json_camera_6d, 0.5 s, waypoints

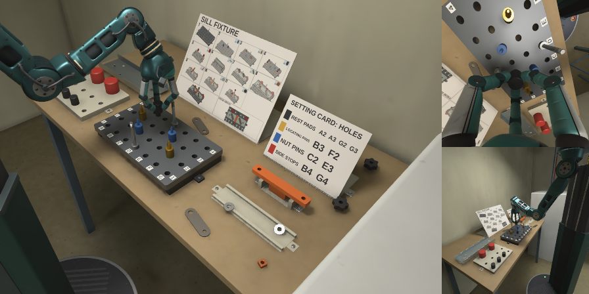R -182 -126 1092, -8 78 62, -96 -22 15, 22, tips 0 -18 152, 17 10 152, -17 10 153. Base. Camera 776, 1 -76 -66
{"arm": {"position": [-0.182, -0.126, 1.092], "rotation": [-0.250, 0.586, -0.771, -0.965, -0.216, 0.148], "gripper": 0.022, "thumb": [0.000, -0.018, 0.152], "index": [0.017, 0.010, 0.152], "middle": [-0.017, 0.010, 0.153]}, "base": [0.000, 0.000, 0.000]}

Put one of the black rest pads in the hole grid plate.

{"arm": {"position": [-0.096, -0.052, 1.052], "rotation": [-0.266, 0.610, -0.746, -0.964, -0.187, 0.191], "gripper": 0.007, "thumb": [0.000, -0.002, 0.144], "index": [-0.003, -0.001, 0.140], "middle": [0.005, -0.003, 0.140]}, "base": [0.000, 0.000, 0.000]}
